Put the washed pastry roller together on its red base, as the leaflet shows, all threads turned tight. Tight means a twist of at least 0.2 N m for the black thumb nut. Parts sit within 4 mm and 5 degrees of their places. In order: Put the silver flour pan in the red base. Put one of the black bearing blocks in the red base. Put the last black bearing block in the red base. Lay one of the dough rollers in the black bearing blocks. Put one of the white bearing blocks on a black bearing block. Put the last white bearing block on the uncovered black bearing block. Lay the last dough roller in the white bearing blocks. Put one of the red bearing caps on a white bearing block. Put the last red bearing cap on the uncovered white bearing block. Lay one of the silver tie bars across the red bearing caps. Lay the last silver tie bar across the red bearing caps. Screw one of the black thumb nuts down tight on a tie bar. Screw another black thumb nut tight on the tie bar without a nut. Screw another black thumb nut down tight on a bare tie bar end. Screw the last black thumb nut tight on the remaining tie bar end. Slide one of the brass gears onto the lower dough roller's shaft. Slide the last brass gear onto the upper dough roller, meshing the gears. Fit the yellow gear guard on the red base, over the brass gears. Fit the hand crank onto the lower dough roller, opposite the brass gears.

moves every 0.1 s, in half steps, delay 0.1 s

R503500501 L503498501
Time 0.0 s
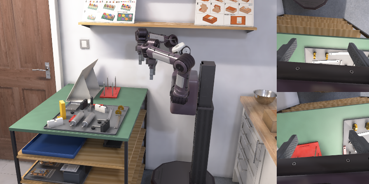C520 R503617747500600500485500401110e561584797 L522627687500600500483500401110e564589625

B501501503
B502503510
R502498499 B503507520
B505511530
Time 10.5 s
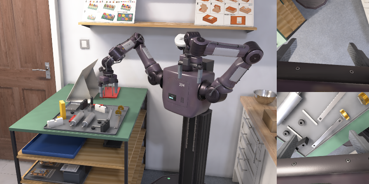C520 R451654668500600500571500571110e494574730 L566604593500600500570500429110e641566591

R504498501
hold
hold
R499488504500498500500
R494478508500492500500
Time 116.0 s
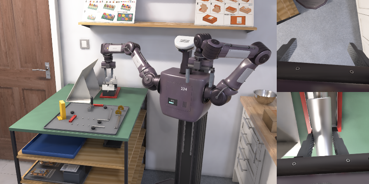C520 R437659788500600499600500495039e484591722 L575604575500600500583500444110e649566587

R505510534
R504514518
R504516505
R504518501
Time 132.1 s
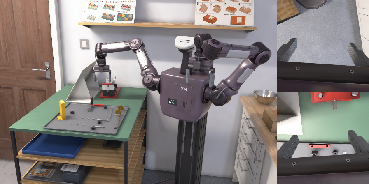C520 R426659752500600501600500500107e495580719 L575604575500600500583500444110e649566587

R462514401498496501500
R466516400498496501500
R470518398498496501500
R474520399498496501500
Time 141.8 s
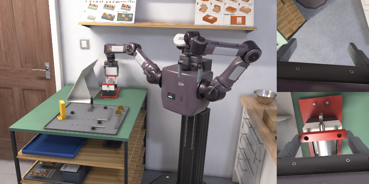C520 R439664816501600500600499495095e489593750 L566604597500600500572500431110e642566597

hold
hold
R503498501
hold
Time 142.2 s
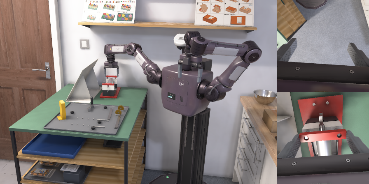C520 R439665815501600500600499495095e489593751 L567604597500600500572500431110e642566597

hold
R502504499
R502510499
R504512499
R504510501
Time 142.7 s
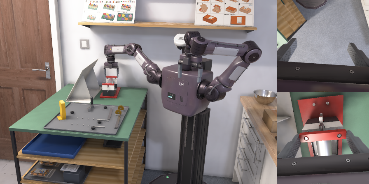C520 R439666816501600500600499495095e489594751 L567604597500600500572500431110e642566597

hold
R502500499
hold
hold
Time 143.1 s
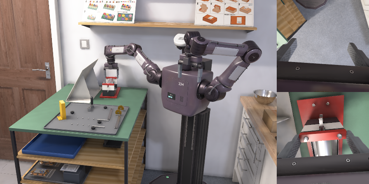C520 R439668816501600500600499495095e490594752 L567604597500600500572500431110e642566597

R504502501
R504506501
R504508499
R502506499500500500512
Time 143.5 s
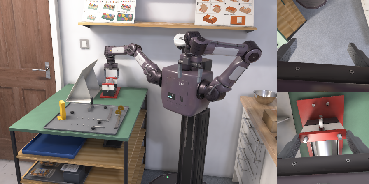C520 R439669816501600500600499495095e490595752 L567604597500600500572500431110e642566597

R502502499
R504502499
hold
hold
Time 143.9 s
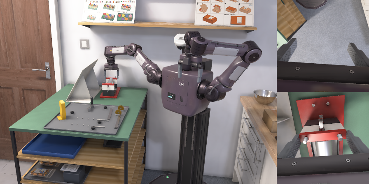C520 R439670816501600500600499495101e490595752 L567604597500600500572500431110e642566597

hold
hold
hold
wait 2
R503486501
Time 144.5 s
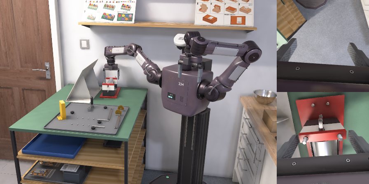C520 R439670816501600500600499495107e490595753 L567604597500600500572500431110e642566597

R502474499
R503464495499496503500
R502458489499492503500
R502456476500484500500
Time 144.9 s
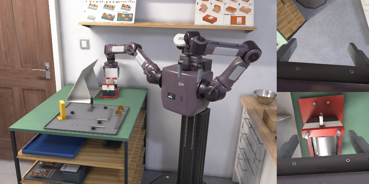C520 R439664815500600500600500497107e490593751 L566604597500600500572500431110e642566597

R501458460500474500500
R500464432500458500500
R500470413500446500460
R502480404500440500460
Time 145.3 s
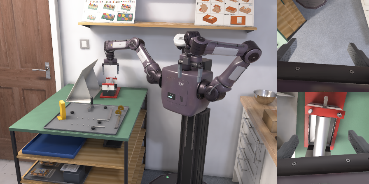C520 R438656803500600500597500523107e495583746 L566604597500600500572500431110e642566597

R503492404498438501460
R502500404498438501460
R502506404498438501460e538490506
R503508404497438499460e537514534
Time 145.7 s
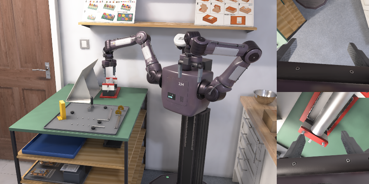C520 R438655779500600500571500570067e508572741 L567604597500600500572500431110e642566597

R504510406497438499467e531518536
R507514407500438500500e523516526
R508516404500438500500e517512520
R508516404498438501500e509510514
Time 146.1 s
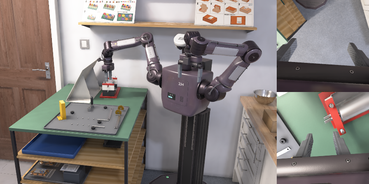C520 R439658760500600501536499593036e513575747 L567604597500600500572500431110e642566597

R508518404497438499500e500518519
R509522406500438500500e494518515
R509522408498438501500e490510508
R511524408497438499500e480520515
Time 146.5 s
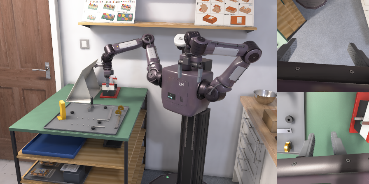C520 R440663739500600501488499599034e514578750 L567604597500600500572500431110e642566597

R513524407498438501500e473522513
R513526407500438500500e471512501
R514526409500438500500
R515528406498438501500
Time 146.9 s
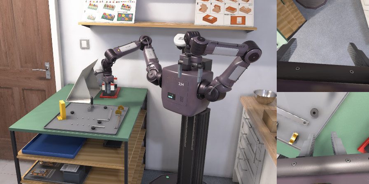C520 R442669718500600501443499582034e509581752 L567604597500600500572500431110e642566597

R517530406498438501500
R517530408500438500500
R518532409500438500500
R516532410497442499500
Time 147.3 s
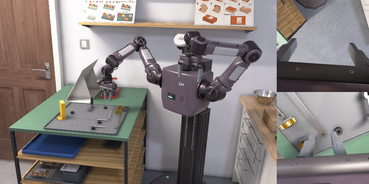C520 R446676697500600501411499545034e498582748 L567604597500600500572500431110e642566597

R517530414497446499500
R516524429498454501500
R513518445498466501500
R511512463500480500500
